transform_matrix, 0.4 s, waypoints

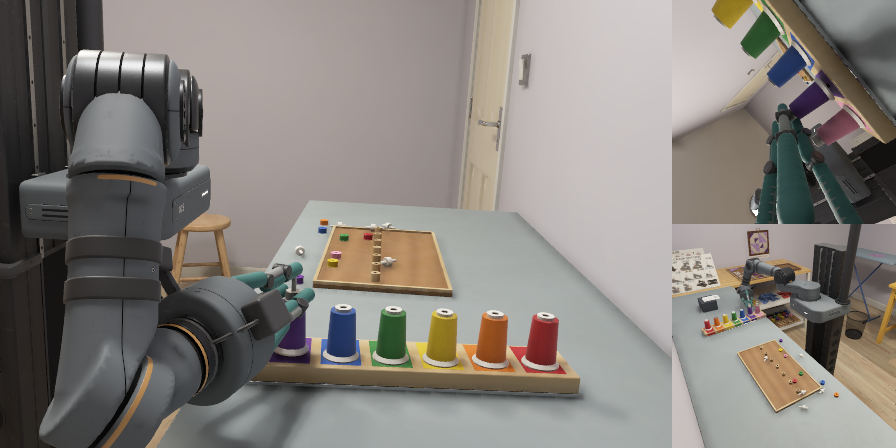R 353 -252 109, 31 95 -1, 0 -1 -100, 21. Base. Camera 431 -924 335, -5 97 -22, 100 6 5
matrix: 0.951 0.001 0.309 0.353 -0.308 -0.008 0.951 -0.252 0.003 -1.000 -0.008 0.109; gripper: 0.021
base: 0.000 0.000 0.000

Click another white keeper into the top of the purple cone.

matrix: 0.951 0.001 0.309 0.353 -0.309 -0.009 0.951 -0.252 0.004 -1.000 -0.008 0.102; gripper: 0.032
